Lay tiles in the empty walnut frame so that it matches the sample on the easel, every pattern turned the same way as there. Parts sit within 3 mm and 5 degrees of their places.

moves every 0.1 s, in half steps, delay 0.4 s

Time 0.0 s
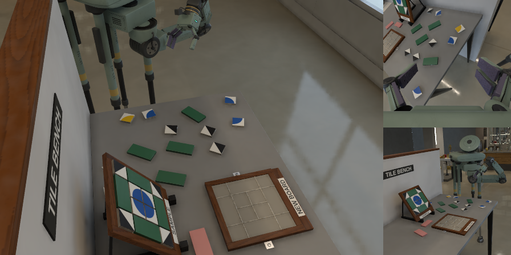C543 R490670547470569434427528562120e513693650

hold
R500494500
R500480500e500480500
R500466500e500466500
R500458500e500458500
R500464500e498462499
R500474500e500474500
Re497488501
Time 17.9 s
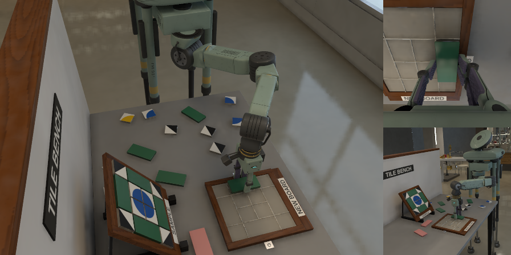C543 R547713407500600500473500596048e568659495

R501502503500500500510
R502502501500500500507
hold
R498500499
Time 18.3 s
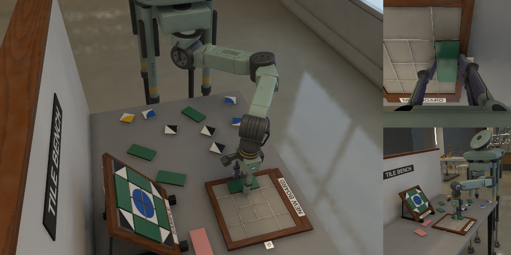C543 R547714407500600500473500596048e568659495

hold
hold
hold
R500488500
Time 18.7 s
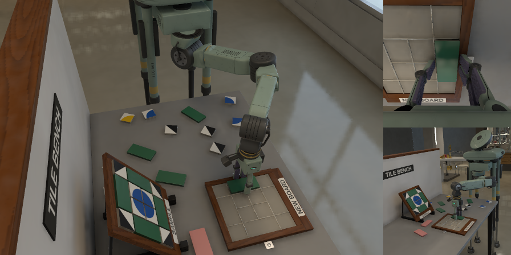C543 R547714407500600500473500596055e568660495

R499478502500502500508
R488472510494508498500
R475468523489514496500
R457468538483520494500
R443474547477522492500
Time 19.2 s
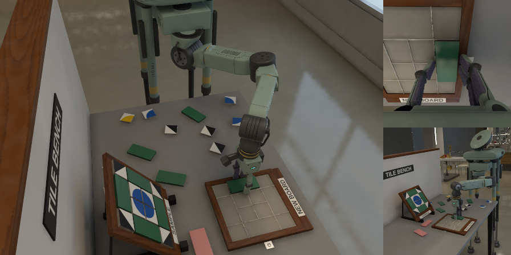C543 R547712407500600500474500596055e568658495

R434480553474522491500
R432484554472520490500e527492554
R431488552473522492500
R427490548477524494500
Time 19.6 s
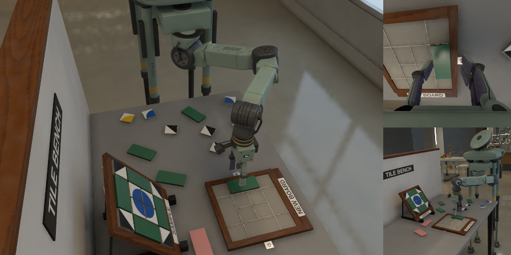C543 R540706414503599489486511598063e573654505

R424490547482528491500
R421490544488532492500
R416492540496534494500
R412494532499536496500
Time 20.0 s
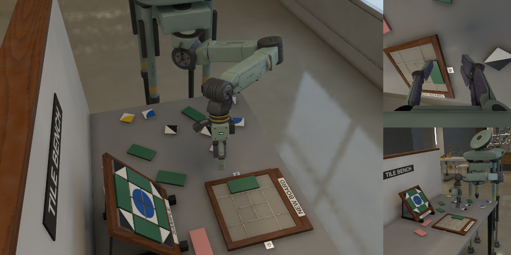C543 R525703425507594467504532595063e578652515

R407498522502536494500
R409498512502536494500
R407498499501536496500
R407498488499536496500
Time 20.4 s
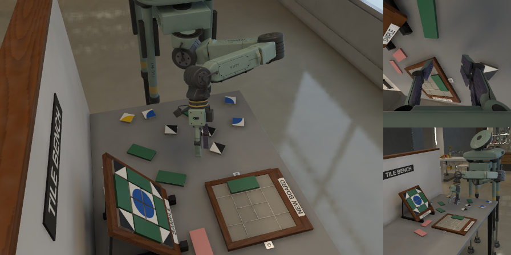C543 R507700435504591458528539588063e576649513

R409500476498536495500
R416500468500536494500
R417500460505534493500
R421502453509532493500
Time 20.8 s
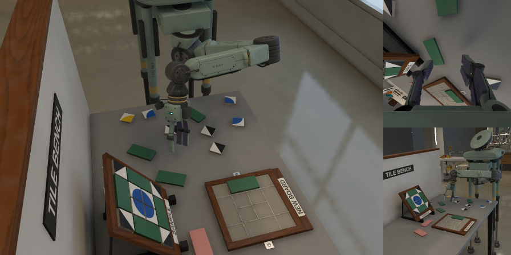C543 R486700436496591459553537577063e568647500

R427506448516528491500
R432506448521524488500
R431506443526522488500
R434508442527520489500
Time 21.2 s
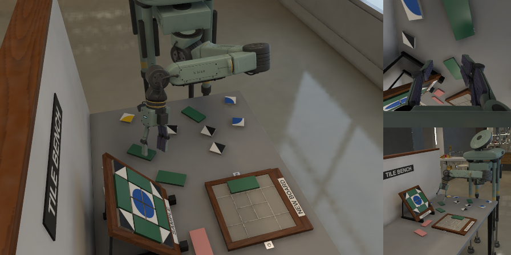C543 R467700429491592463573531561063e554647485

R436510441527520490500
R440512442523522489500
R454516456516520491500
R467520469510516495500
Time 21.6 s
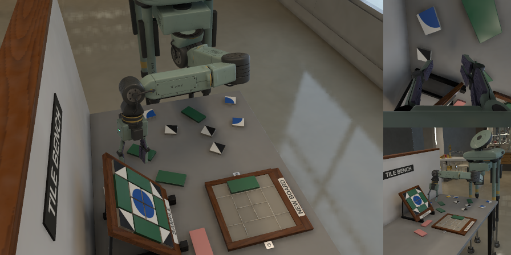C543 R452701416494598482585514550063e531649470

R485522482503508497500
R498520495
R503512499497500501500
R503506499
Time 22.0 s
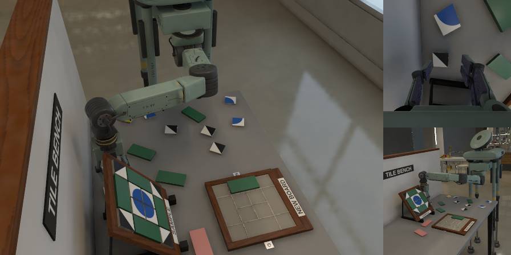C543 R440705406500600499593501537063e508654463

hold
hold
hold
hold
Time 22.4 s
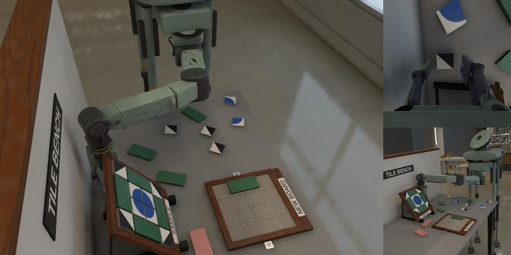C543 R439708404500600500594500535063e507656462

R500500500500498500500
hold
hold
hold
R503500499
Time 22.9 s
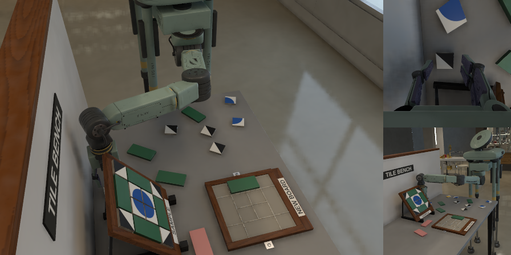C543 R439708404500600500594500535063e508656462

hold
R500500500
hold
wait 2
R494518500500500500493
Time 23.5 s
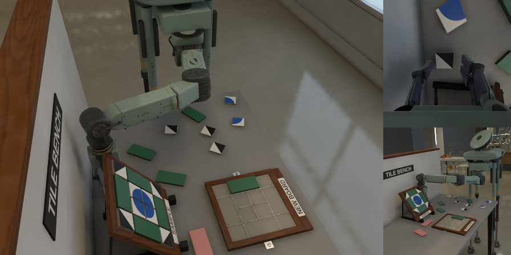C543 R439708404500600500593500536063e508656462

R488536498
R490540499
R497530501
R502516501
R503508499500500500485
hold
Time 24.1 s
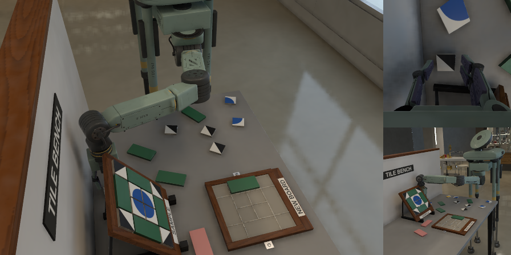C543 R437713404500600500593500536056e506659461

R500502500
hold
hold
R500494500
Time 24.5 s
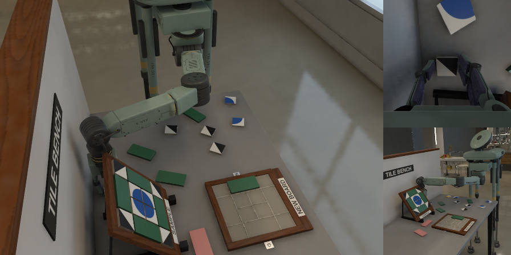C543 R437717404500600500593500536049e507660461

R501482503500500500504
R508470513495494502500
R518462528490486505500
R531462549484480509500
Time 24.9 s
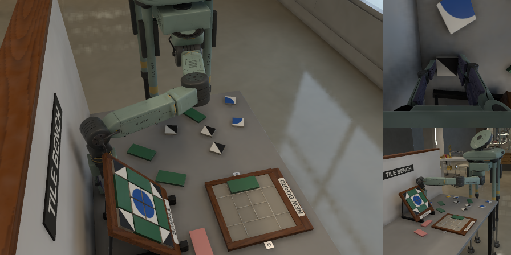C543 R437717404500600500593500536047e507660461

R542468568479478512500
R547474576476480513500e615474547
R549480577476482515500e608480554
R551484576478480515500e598482558
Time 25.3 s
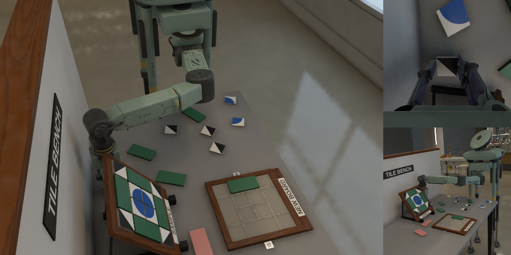C543 R440710408498600494591505542047e519654465

R553484576480476514500
R556486575487472512500
R561488573493470513500
R567490569499468510500
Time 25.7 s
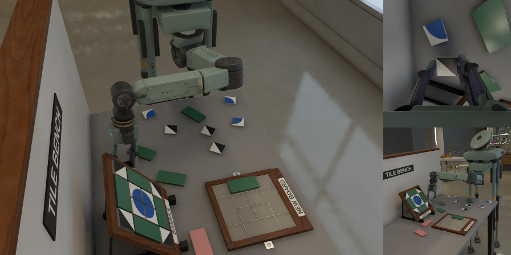C543 R451705425490596473582523553047e543648477

R573490562504466508500
R584490551506464506500
R592492533504464506500
R596494505503464503500
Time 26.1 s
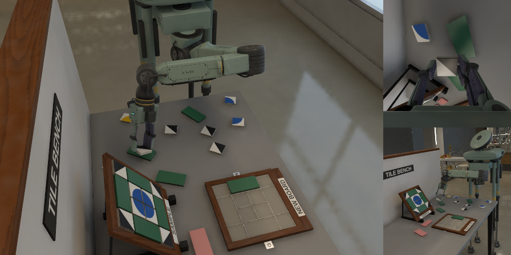C543 R464702442488591461566537566047e560645492

R597496479501464503500
R590498456501464504500
R579500439501464504500
R570500429505464504500
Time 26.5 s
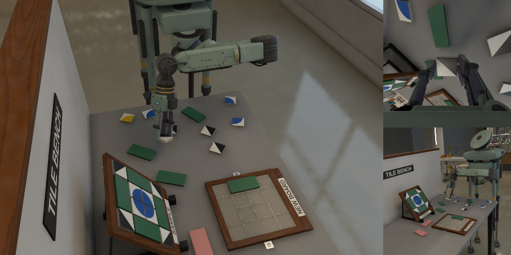C543 R483700451493592461544538581047e572646508

R563502425509468505500
R558504421517470506500e486510463
R554504421521474506500e478512450
R550506418526476505500
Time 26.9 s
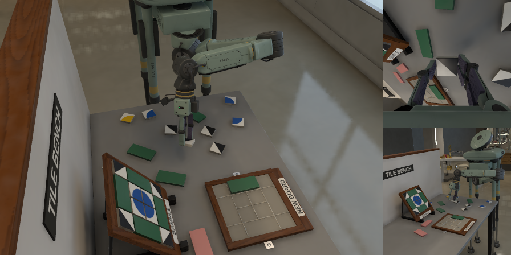C543 R501700441501592462518538591047e576647514

R549506418528478506500
R546508419526478505500
R543512422524478504500
R533516437518480504500
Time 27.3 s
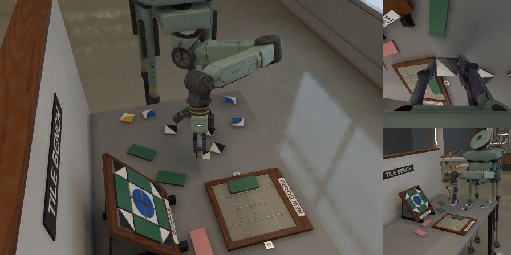C543 R514701423503597476496524597047e571650503

R522520455510484501500
R511520476504492499500
R501518492
R499514497
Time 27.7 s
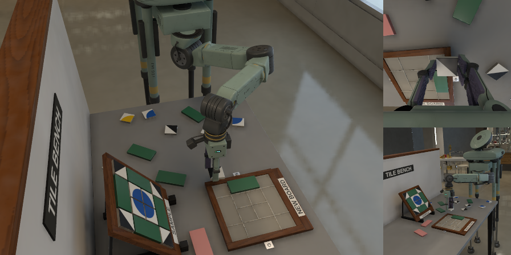C543 R524703406500600497479503598047e560653488

R500506500
hold
hold
hold
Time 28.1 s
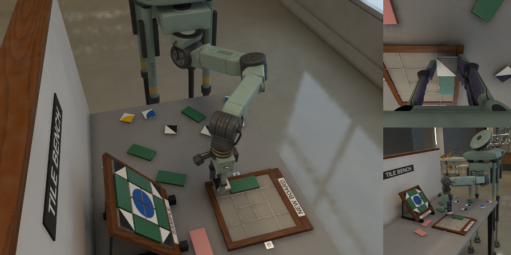C543 R526707402500600500474500597047e558655485

R500512500
R503522499
R504526499
R502520501
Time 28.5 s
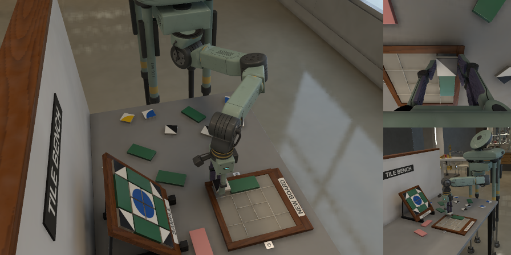C543 R526708402500600500474500597047e558655486

R497514501
R495510502
hold
hold
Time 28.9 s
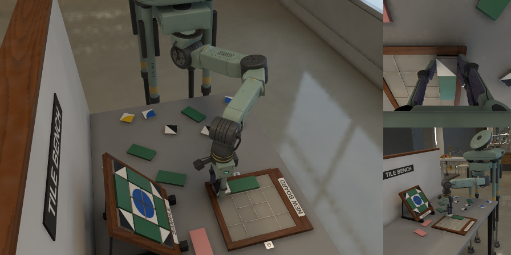C543 R527713402500600500474500597047e559657486

R499500502500500500510
R499500502500500500508
hold
hold
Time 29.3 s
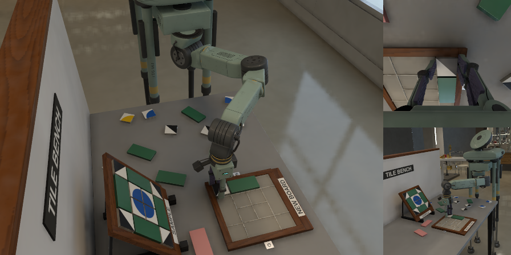C543 R526714402500600500474500596047e559658486

hold
hold
R500490500
R497478501500502500508
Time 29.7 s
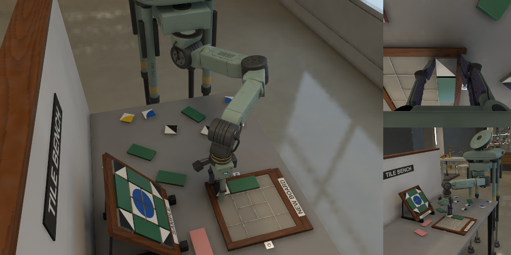C543 R526714402500600500474500596056e559658486

R487468506494508498500
R473462516488514498500
R451462529478516496500
R433468540470514496500
R422476546467512497500
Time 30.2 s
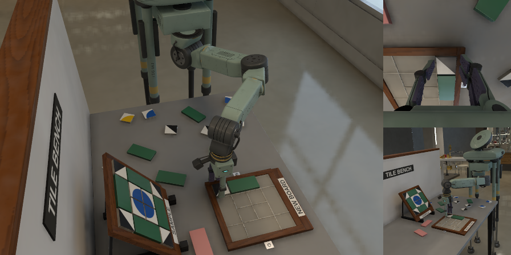C543 R525710402501600498476502597061e559656487

R419482549467512499500
R419488549468516499500
R421490548473522499500
R419492549486530497500
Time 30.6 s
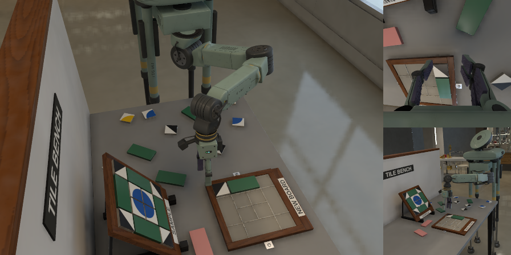C543 R512703410503597478487523597064e565650495

R420496550501532496500
R420500550516528497500
R420502552527524497500
R417504553533518497500
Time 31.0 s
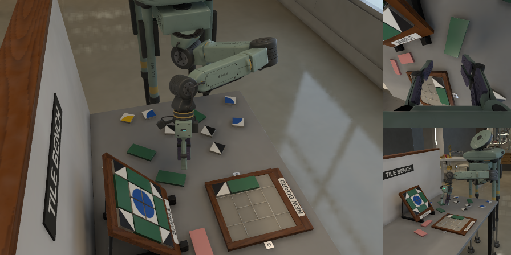C543 R494700422499591459504541591064e567646500

R419508554536512496500
R420512552534514493500
R425514550531518492500
R441518540522520493500
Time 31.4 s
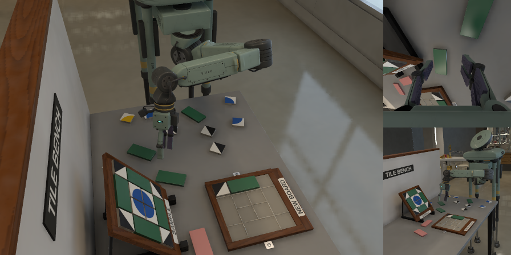C543 R476700433495597475522525594064e558644491

R461524526514518497500
R481524512506510500500
R495520502
R500514500
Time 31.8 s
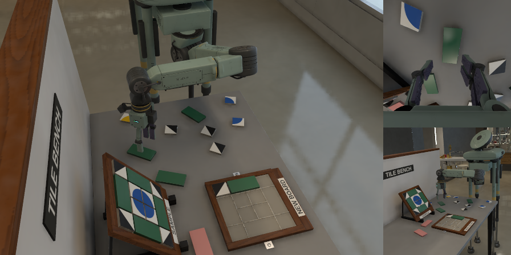C543 R460704444500600497535503594064e544645479

hold
hold
R500500500
hold
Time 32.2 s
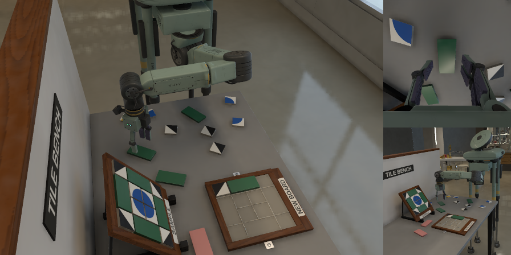C543 R457708446500600500539500592064e542647477

hold
R498520499500500500493
R498538499
R498540499
R500528500
R499516502
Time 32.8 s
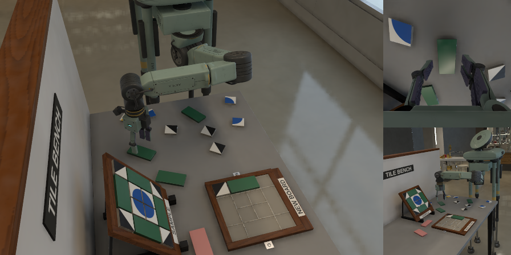C543 R457710446500600500539500592062e542648476

R500508500500500500485
hold
R500502500
R500502500
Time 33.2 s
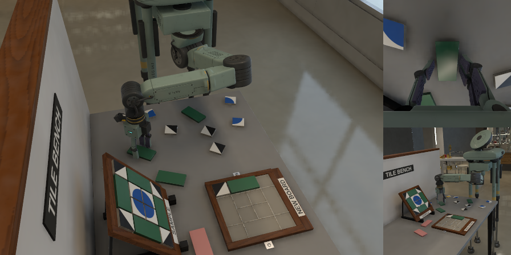C543 R457716446500600500539500592057e542651475

hold
R500502500500500500492
hold
R500500500
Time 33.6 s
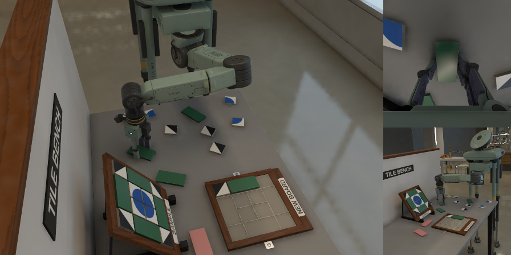C543 R457717446500600500539500592048e542651475

R500494500
R502484501498498499500
R512472502496492501500
R523468506492484504500
R541470515485478505500e553484542
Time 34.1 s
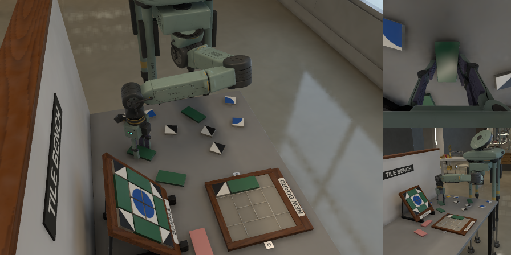C543 R457717446500600500539500592048e542651475

R557472518480474508500
R565476519478472509500
R567482520476474508500e576508572
R569484520476474506500e573528569
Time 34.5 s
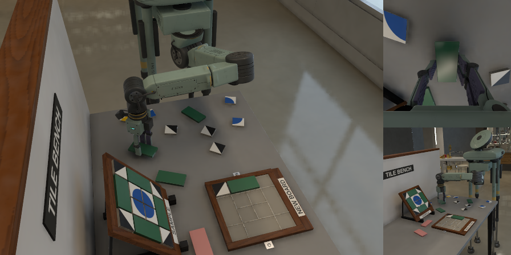C543 R461711447498600495531505595048e549647481

R570486519478474507500e564526572
R570488517481472506500e556510580
R572490517483468505500
R575490516492466506500
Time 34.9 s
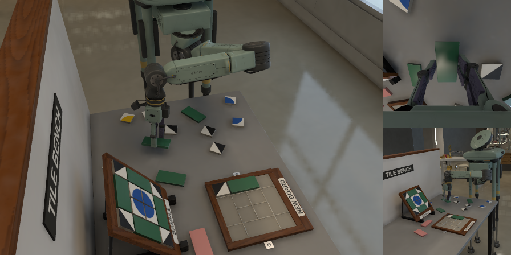C543 R475706451495597476510524596048e566649497

R576490514498464506500
R574492512501464504500
R575492510501464503500
R577492504501464504500
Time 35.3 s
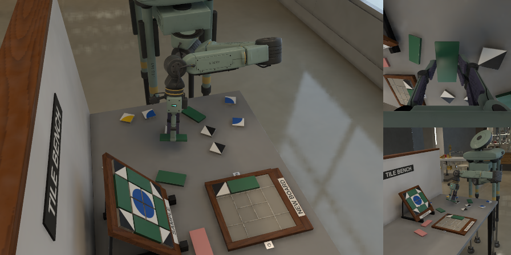C543 R491704455497592462487538592048e577651515

R578492496498464506500
R574494488499464504500
R573494479499464504500
R567494467495464507500
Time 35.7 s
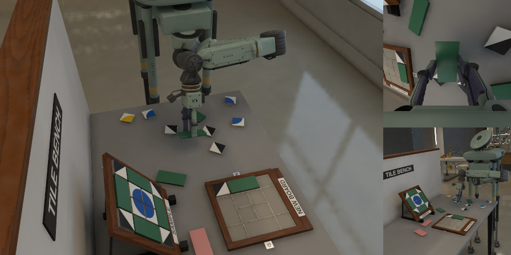C543 R508702457504592462460536584048e583652530

R559496455495464509500
R547498445495466509500
R537498439492466510500
R528498434492466512500
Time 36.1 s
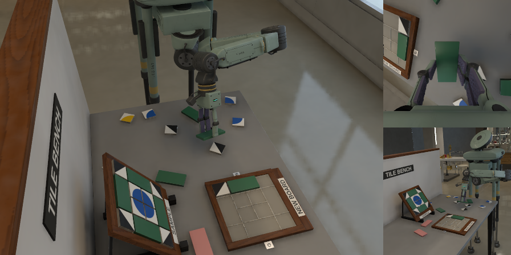C543 R524700454510592463437535570048e585653538

R519498428492468512500e495510456
R513500428491468514500
R507500428491468514500
R503500427490468516500
